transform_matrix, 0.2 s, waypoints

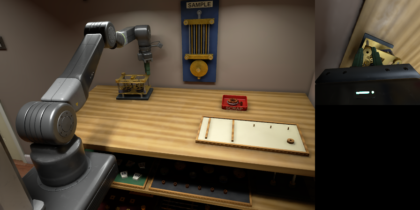R 827 -35 126, 0 0 -100, -84 -54 0, 22. Base. Camera -381 -472 592, 84 27 -47, 27 -96 -8
matrix: 0.539 -0.842 0.002 0.827 -0.842 -0.539 0.000 -0.035 0.001 -0.001 -1.000 0.126; gripper: 0.022
base: 0.000 0.000 0.000

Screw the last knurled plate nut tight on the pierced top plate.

matrix: 0.167 -0.986 0.000 0.827 -0.986 -0.167 -0.001 -0.036 0.001 0.000 -1.000 0.121; gripper: 0.000
